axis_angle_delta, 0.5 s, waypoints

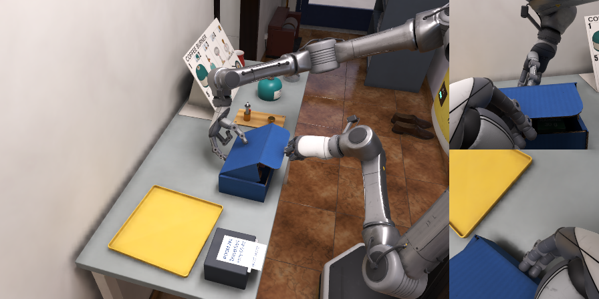R 671 -40 96, -74 34 -59, 68 28 -68, 70, tips 12 9 134, 25 95 136, 7 96 136, -11 43 72. L 469 -38 122, 31 -45 -84, -95 -24 -22, 12, tips 16 -36 134, 25 -65 136, 7 -63 135, -11 -43 72. Base. Camera 480 854 875, 19 -74 -65, -97 -24 0

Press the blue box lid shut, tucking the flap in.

right position: -0.5 0.1 -0.2; rotation: -0.06 0.46 0.89 1.2; gripper: 5.5; thumb: 0.0 0.2 0.0; index: 0.0 -0.7 0.0; middle: 0.0 -1.1 -0.1; ring: 0.0 0.0 0.0
left position: 2.9 0.7 -2.5; rotation: -0.11 -0.99 -0.03 9.4; gripper: 1.9; thumb: 0.0 0.0 0.0; index: 0.0 0.0 0.0; middle: 0.1 -1.6 0.4; ring: 0.0 -0.1 -0.1
base: 0.1 0.0 0.0
